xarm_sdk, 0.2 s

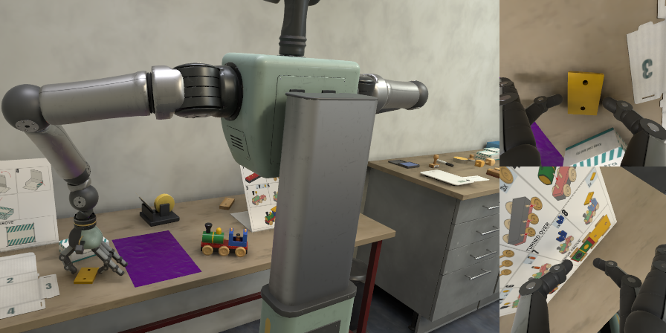R 423 -438 191, 36 -21 -91, -72 -68 -13, 31, tips 0 -25 145, 23 102 129, 0 24 147, -23 103 129. L 364 441 19, 0 0 -100, 40 92 0, 58, tips 0 39 136, 23 -101 131, 0 -37 137, -23 -103 129. Base. Camera -735 571 669, 82 -50 -28, -50 -86 7
right.set_servo_cartesian([423.3, -437.7, 191.3, -172.1, -23.2, -49.6])
right.set_gripper_position(208)
right.move_thumb(0.0, -24.9, 144.7)
right.move_index(23.0, 102.4, 129.2)
right.move_middle(0.0, 23.7, 146.6)
right.move_ring(-23.0, 102.7, 129.0)
left.set_servo_cartesian([363.6, 440.6, 18.9, 179.8, -0.1, 156.7])
left.set_gripper_position(390)
left.move_thumb(0.0, 38.6, 135.8)
left.move_index(23.0, -100.9, 130.7)
left.move_middle(0.0, -36.9, 137.2)
left.move_ring(-23.0, -102.8, 129.0)
base.move(0.0, 0.0, 0.0)

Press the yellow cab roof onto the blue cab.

right.set_servo_cartesian([422.9, -437.5, 191.5, -172.0, -23.2, -49.6])
right.set_gripper_position(211)
right.move_thumb(0.0, -24.8, 144.4)
right.move_index(23.0, 102.3, 129.3)
right.move_middle(0.0, 24.7, 146.6)
right.move_ring(-23.0, 102.9, 129.4)
left.set_servo_cartesian([363.5, 440.6, 13.6, 179.8, 0.0, 156.6])
left.move_index(23.0, -103.1, 129.3)
left.move_middle(0.0, -37.2, 137.6)
left.move_ring(-23.0, -102.4, 128.7)
base.move(0.1, 0.0, 0.0)
